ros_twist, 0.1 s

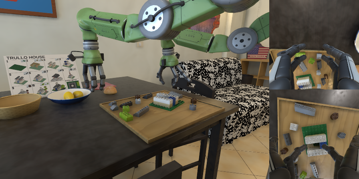R 436 -76 126, 2 -18 -98, -99 -16 1, 126, tips 18 -98 131, 18 104 128, -18 31 146, -18 -31 147. L 481 332 151, 0 0 -100, 100 1 0, 45, tips 18 30 147, 18 -30 147, -18 -31 146, -18 30 147. Base. Camera -137 540 303, 80 -54 -26, -56 -83 -1

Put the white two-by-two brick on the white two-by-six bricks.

right_twist: {linear: {x: 0.186, y: -0.079, z: -0.036}, angular: {x: -0.01, y: -0.02, z: -0.44}}
right_gripper: {position: 0.126}
right_thumb: {thumb_x: 0.000, thumb_y: 0.000, thumb_z: 0.000}
right_index: {index_x: 0.000, index_y: 0.000, index_z: 0.000}
right_middle: {middle_x: 0.000, middle_y: 0.000, middle_z: 0.000}
right_ring: {ring_x: 0.000, ring_y: 0.000, ring_z: 0.000}
left_twist: {linear: {x: 0.000, y: 0.000, z: 0.000}, angular: {x: 0.00, y: 0.00, z: 0.00}}
left_gripper: {position: 0.045}
left_thumb: {thumb_x: 0.000, thumb_y: 0.000, thumb_z: 0.000}
left_index: {index_x: 0.000, index_y: 0.000, index_z: 0.000}
left_middle: {middle_x: 0.000, middle_y: 0.000, middle_z: 0.000}
left_ring: {ring_x: 0.000, ring_y: 0.000, ring_z: 0.000}
cmd_vel: {linear: {x: 0.000, y: 0.000}, angular: {z: 0.00}}
